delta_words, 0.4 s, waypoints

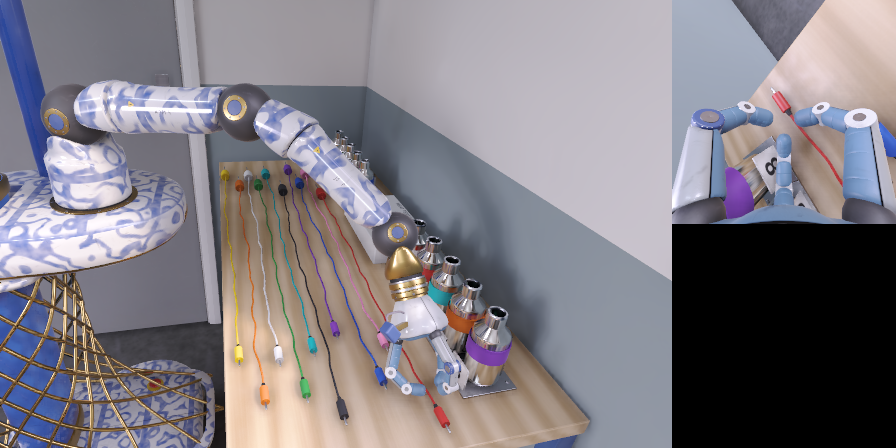R 185 529 460, 28 78 -56, -35 62 70, 27, tips 0 -22 133, 19 11 133, -19 11 133. Base. Camera 559, 3 47 88, 100 -6 0

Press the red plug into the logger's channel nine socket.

R right 6 down 15 near 11 ccw 4 open 1t500500500i500500500m500500500 B500500500
